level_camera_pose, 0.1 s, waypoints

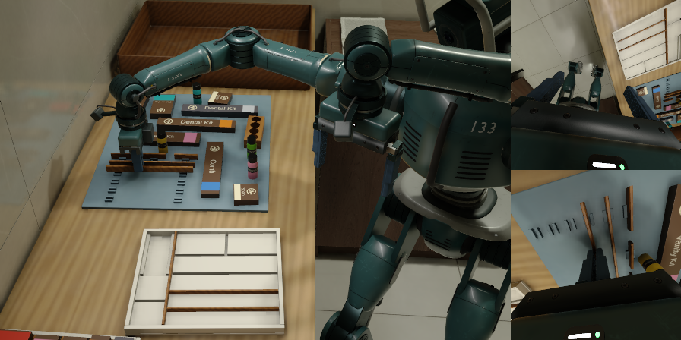R -286 917 1179, 0 100 0, 3 0 100, 4. L 150 608 760, 0 100 0, -80 0 60, 110. Base. Camera 956, 0 62 78, 100 0 0
R429729545500600500503500600004 L537652440500600500420500560110 B500500500

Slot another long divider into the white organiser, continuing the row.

R429723543500600500503500600000
